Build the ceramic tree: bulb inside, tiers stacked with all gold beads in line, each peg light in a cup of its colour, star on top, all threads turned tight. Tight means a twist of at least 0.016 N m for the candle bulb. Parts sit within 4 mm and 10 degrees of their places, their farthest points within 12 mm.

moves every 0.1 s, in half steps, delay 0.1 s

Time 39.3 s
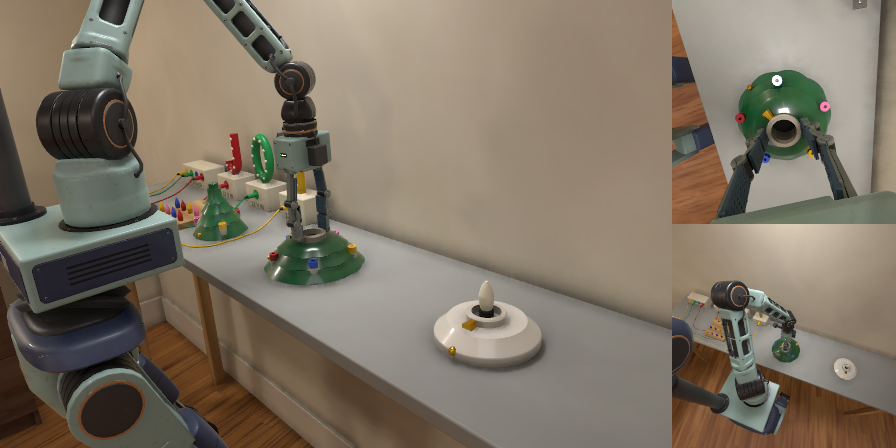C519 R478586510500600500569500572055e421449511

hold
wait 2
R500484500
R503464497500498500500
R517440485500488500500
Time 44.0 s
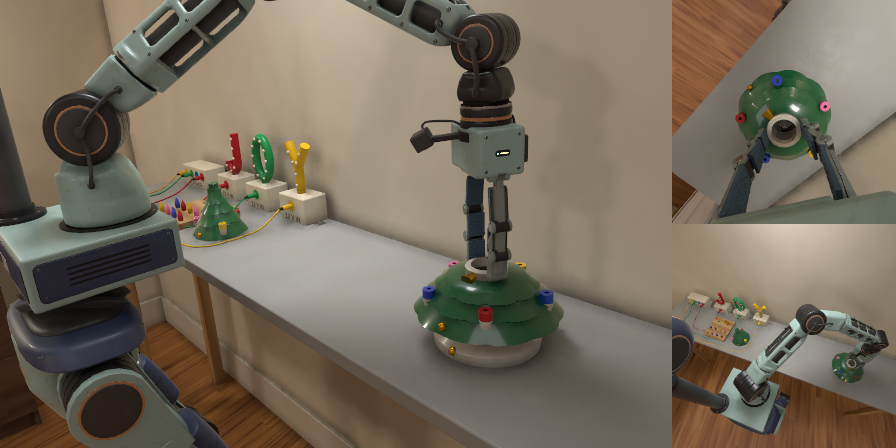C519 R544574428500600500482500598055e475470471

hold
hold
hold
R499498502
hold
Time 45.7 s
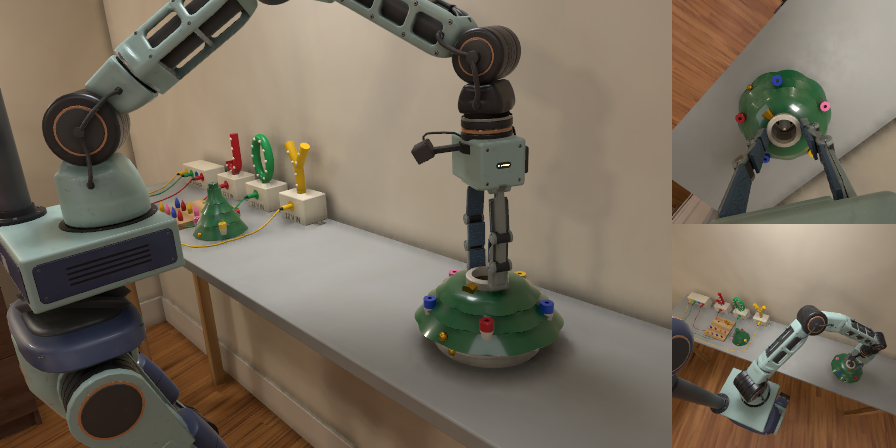C519 R544578428500600500481500598055e476471471

hold
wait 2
R497500500500500500513
hold
hold
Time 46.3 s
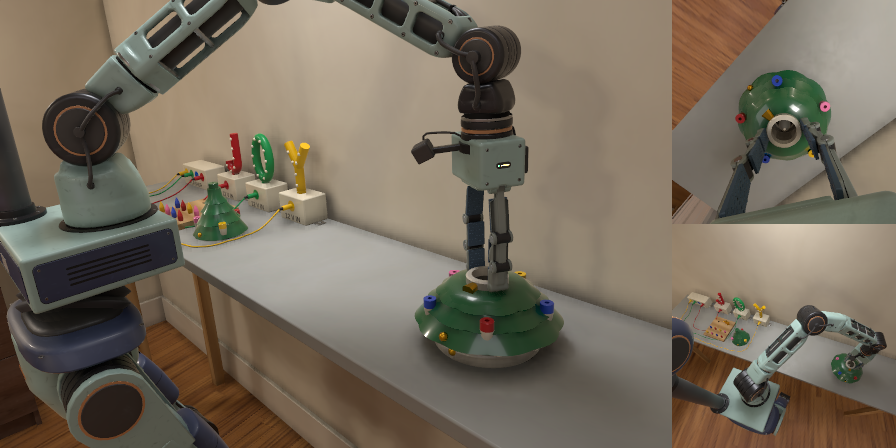C519 R544578428500600500481500598062e476471471

hold
hold
hold
R499482502
R492466507
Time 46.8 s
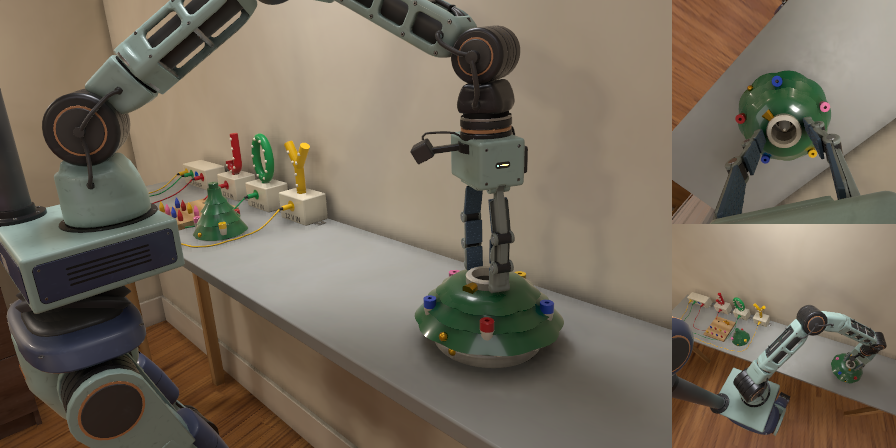C519 R543577428500600500481500598069e476471471

R466462527
R439468551
R422480566
R415490571
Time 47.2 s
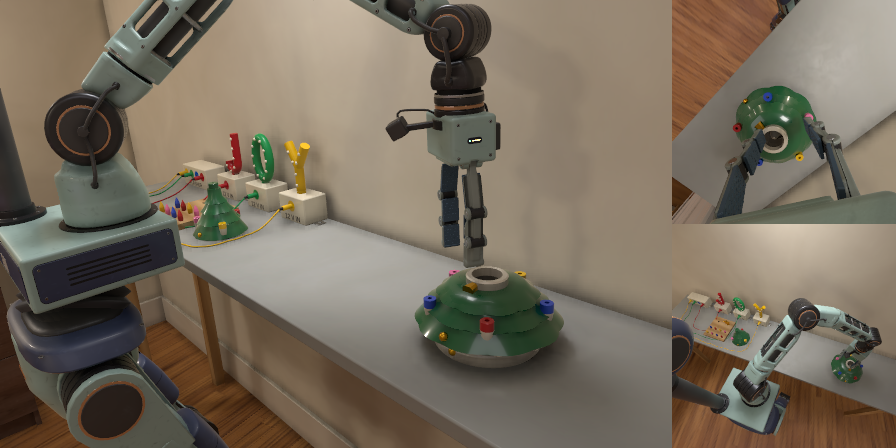C519 R534570436501600500481500598069e468462475

R417496575e432452543
R423498577
R425498581500502503500
R425496584
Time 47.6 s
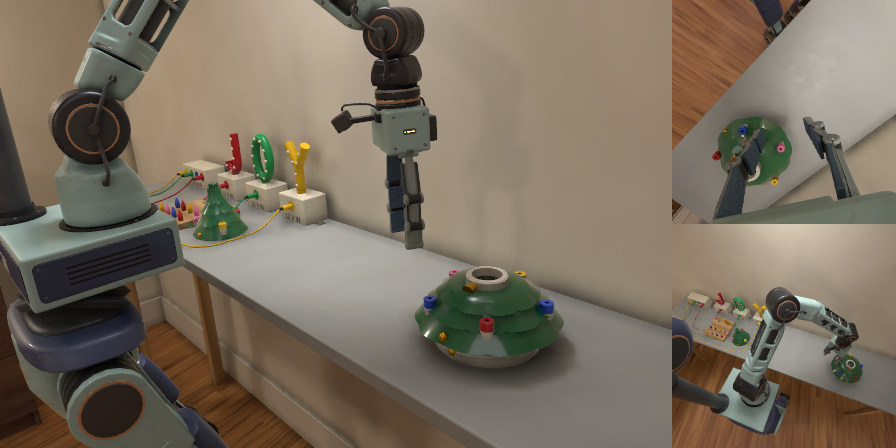C519 R516569453501600500481500598069e452451483

R427494585
R430494585
R432494584
R431496586
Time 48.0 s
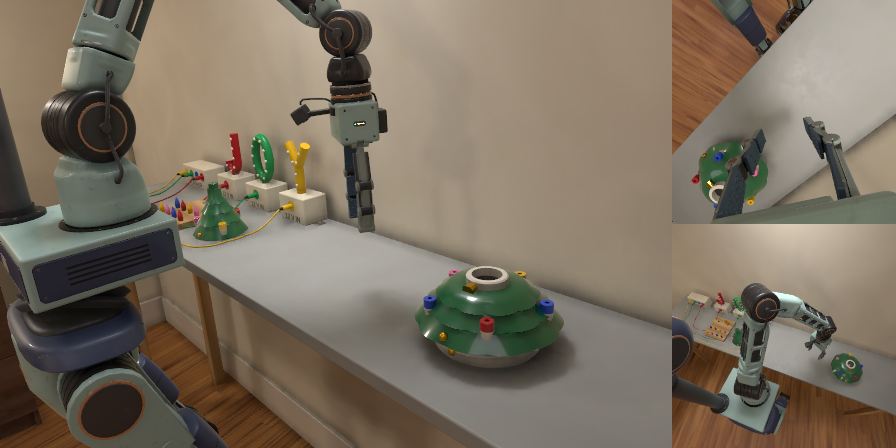C519 R500568471500600500482500598069e436443487

R430496587e436480500
R431494586e440484495
R431494586502500501500e446484487
R431494586
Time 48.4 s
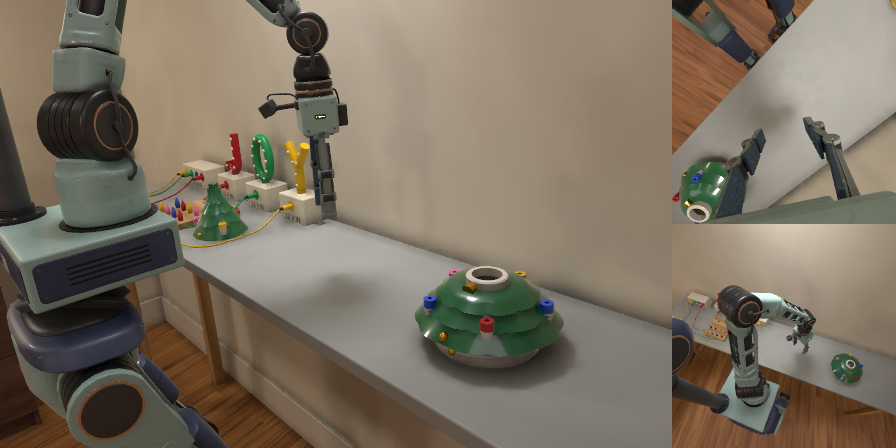C519 R485567490500600499482501598069e421438486

R431494586
R431494586
R430494585
R428494586
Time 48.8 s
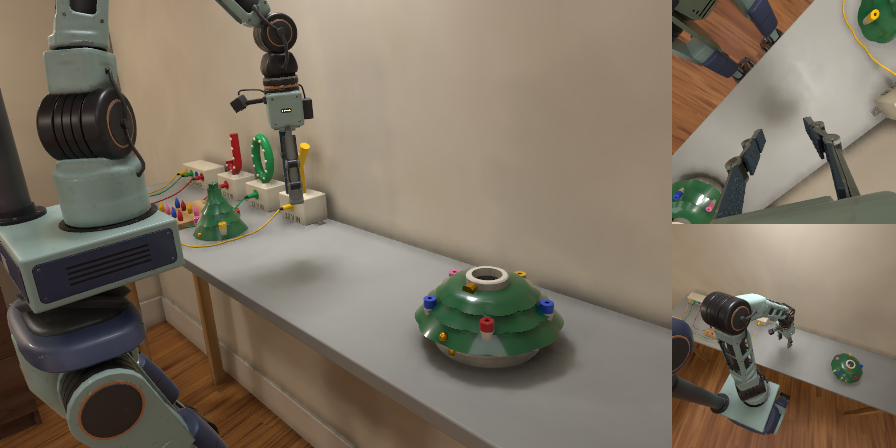C519 R470565509501600499482501598069e412435483

R428494586
R430494587
R431494586
R430494585e473506524
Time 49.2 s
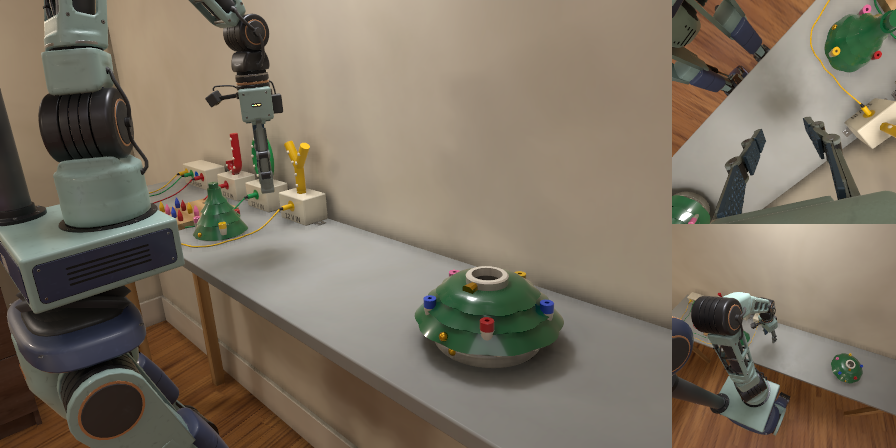C519 R454564528501600499482501598069e407435483

R428494586
R428494586
R430496585
R428496583
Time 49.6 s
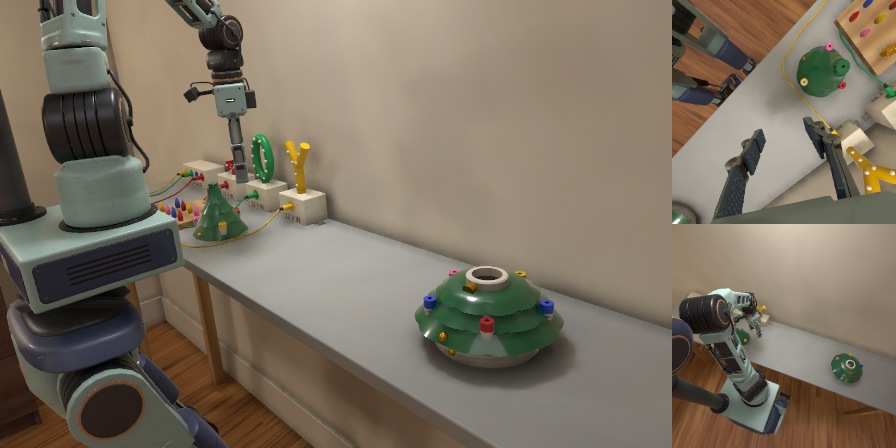C519 R438563546500600499482501598069e401437490

R431498583
R432500581
R438506574
R449512557
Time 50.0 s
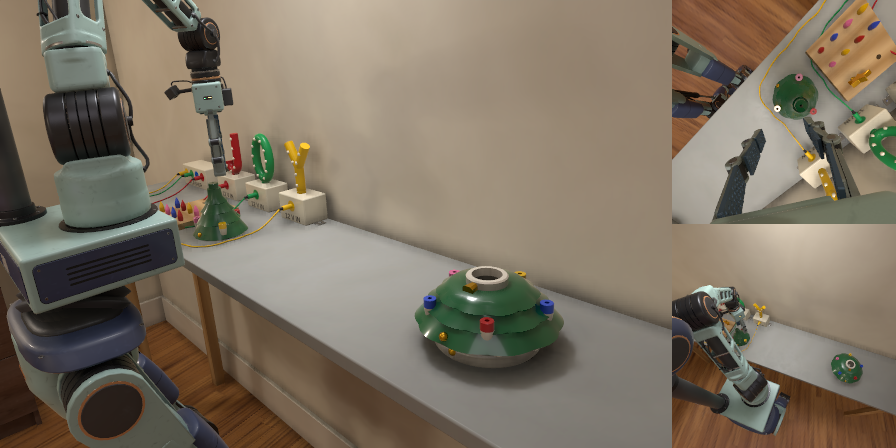C519 R423563564500600499482501598069e394441499

R470516535e479516527
R486516517
R495510506502502501500
R500504503
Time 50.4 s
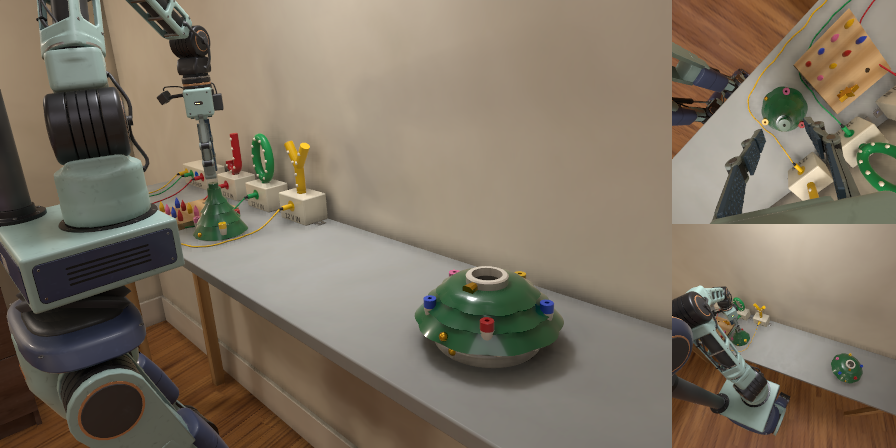C519 R417566571500600499482501598069e390445505

hold
hold
hold
R500512500500500500484
R500528500
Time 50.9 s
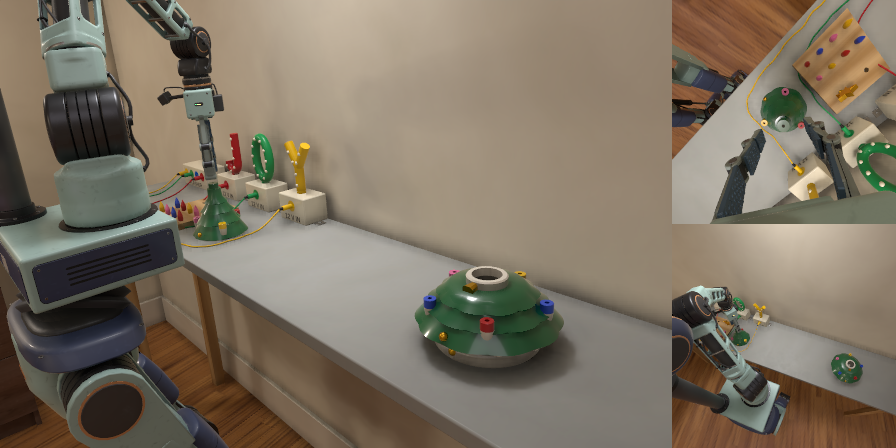C519 R417566571500600500483500598069e390445506

R501540498
R501544498
R500536500
R500522500
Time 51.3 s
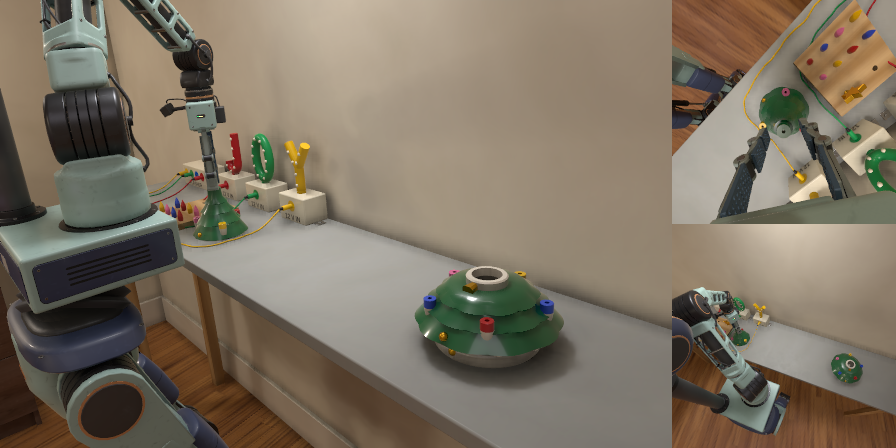C519 R417574571500600499483501598053e390448510

R500510500
hold
hold
hold
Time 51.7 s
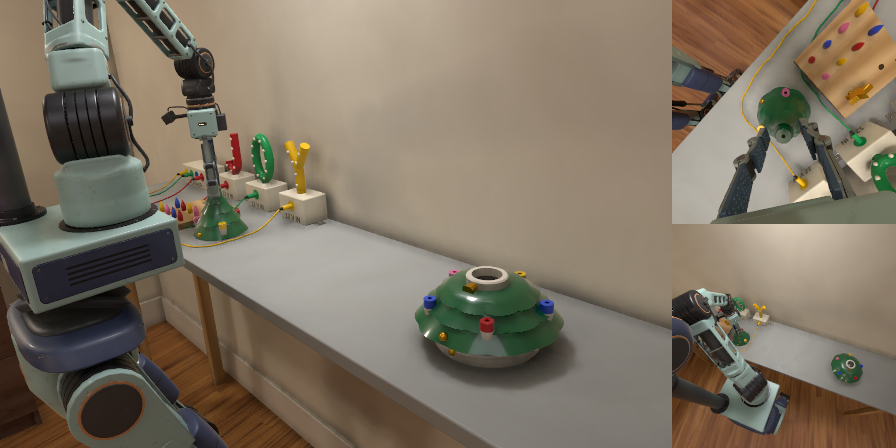C519 R417577571500600500483500598053e390449512

R498500499501500498469
hold
hold
hold
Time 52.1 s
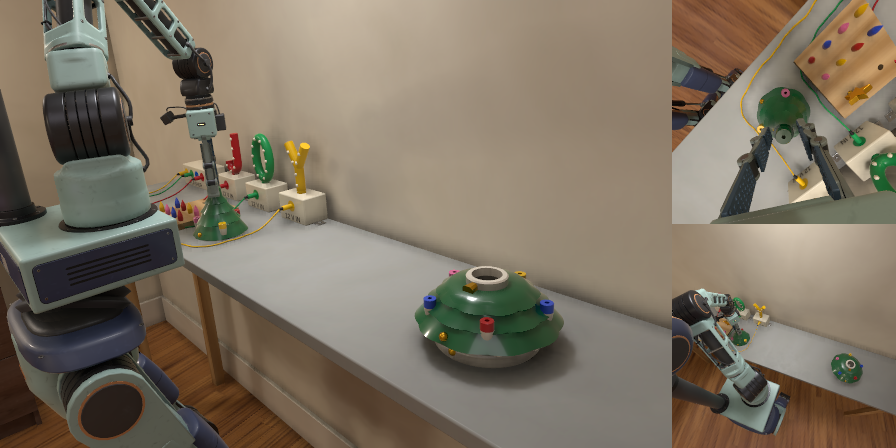C519 R417577571500600500483500598039e389448512

hold
hold
hold
hold
R502482501
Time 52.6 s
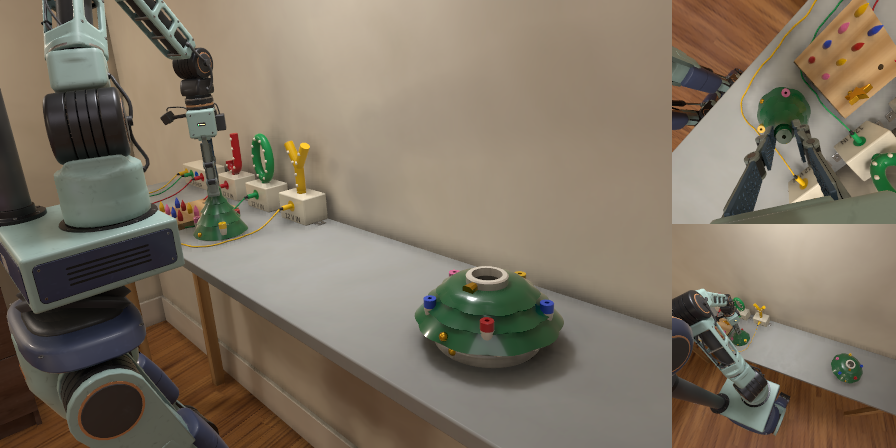C519 R417577571500600500483500598030e389448512

R504462498
R517438483
R532424464
R548432444499502502500
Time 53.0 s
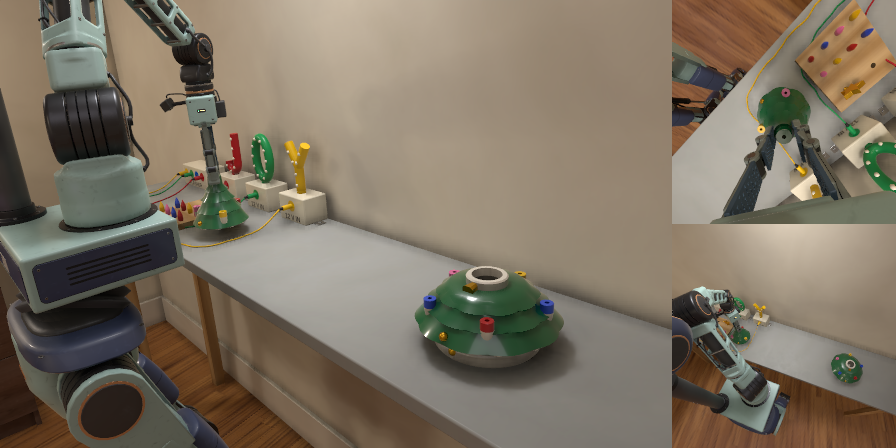C519 R420568569501600500483500598030e390445506

R562450429499504502500
R570468423
R572478419500502500500
R572486419498504499500
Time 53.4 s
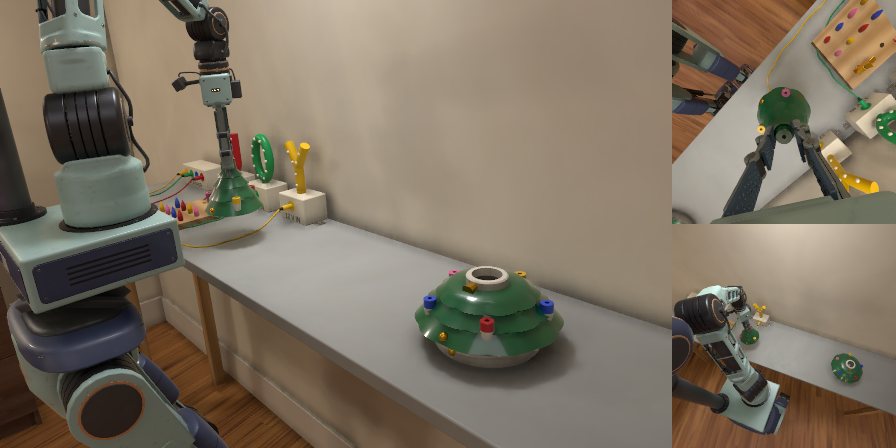C519 R433558553500600500484500599030e398438491

R573488418498504499500
R569488420
R572488417498502499500
R573490418498504499500
